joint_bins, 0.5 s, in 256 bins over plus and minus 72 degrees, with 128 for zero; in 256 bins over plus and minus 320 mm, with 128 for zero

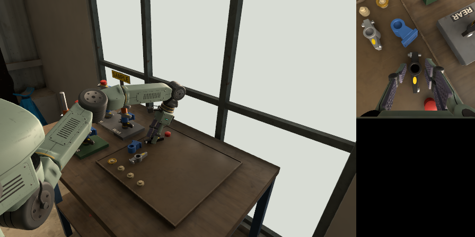R joints -15 108 111 56 69 109 -167, 808 -50 856, -29 33 -90, 75 66 0, 44. Torso joints 580. Base. Camera 0 -486 1443, 82 32 -47, 37 -93 2

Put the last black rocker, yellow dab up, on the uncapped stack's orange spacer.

128 128 128 128 128 128 128 42 128 128 128 128
